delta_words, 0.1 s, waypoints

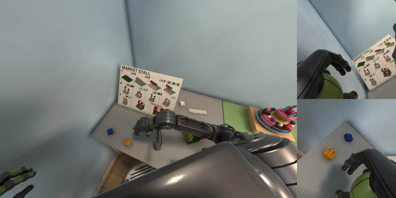R -31 554 201, -1 100 0, -97 0 25, 41, tips 15 18 124, 24 75 125, 6 75 125, -10 40 66, -21 39 60. L -343 366 -5, 33 64 69, -29 77 -57, 42, tips 15 -18 124, 24 -76 126, 6 -75 125, -10 -40 66, -21 -39 59. Base. Head -19 51. Camera 637, 0 77 63, 100 0 0

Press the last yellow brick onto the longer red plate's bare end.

R left 50 down 10 near 13 cw 4 open 1t500500500i500502500m500500500r500500499l501500499 L right 0 tipnear 1t500501500i500499500m500500500r500500500l500500499 B500500500 E502500
